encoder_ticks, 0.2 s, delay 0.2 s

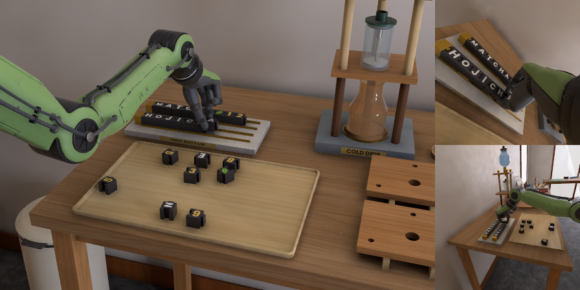R joints 38 4 67 -66 -18, 692 -213 47, 5 -24 -97, 98 21 0, 9, tips 15 30 124, 15 63 125, 7 45 63, -10 42 56. Torso joints 682. Base. Camera -246 -778 596, 76 44 -49, 50 -87 0
2479,2092,2810,1300,1839,9,15,30,124,15,63,125,7,45,63,-10,42,56,682,0,0,2048

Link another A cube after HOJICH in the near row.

2474,2091,2796,1318,1842,0,16,46,119,18,48,120,7,45,63,-10,42,57,682,0,0,2048
